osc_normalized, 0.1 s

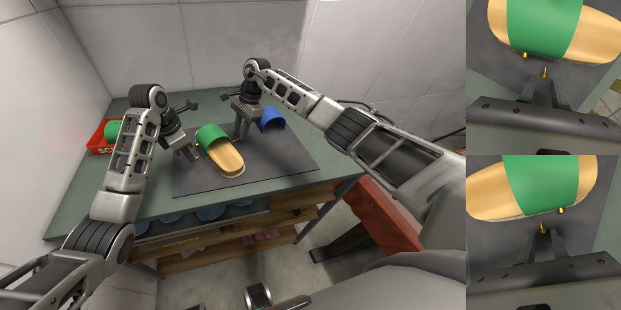R 559 -172 41, -7 23 -97, 96 29 0, 30. L 502 11 41, 7 -24 -97, -96 -29 0, 30. Camera 116 -22 428, 65 -19 -73, -27 -96 0

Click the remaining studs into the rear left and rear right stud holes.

[-0.002, -0.001, -0.035, 0.002, -0.004, 0.002, 0.46, -0.001, 0.002, -0.034, -0.003, 0.000, -0.011, 0.46]
